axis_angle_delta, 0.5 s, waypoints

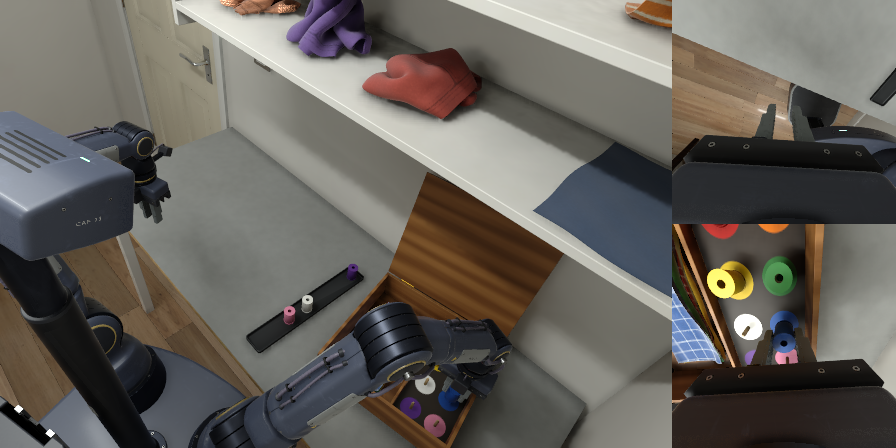R 415 -512 887, 0 0 -100, -13 -99 0, 29. L 361 317 1042, 0 0 -100, 0 -100 0, 23. Base. Camera -142 -393 1835, 65 28 -70, 48 -87 10

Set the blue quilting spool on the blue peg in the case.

right position: 0.0 0.0 -1.3; rotation: -0.89 -0.41 0.17 0.1; gripper: 2.5
left position: 0.0 0.0 0.0
base: 0.0 0.0 0.0
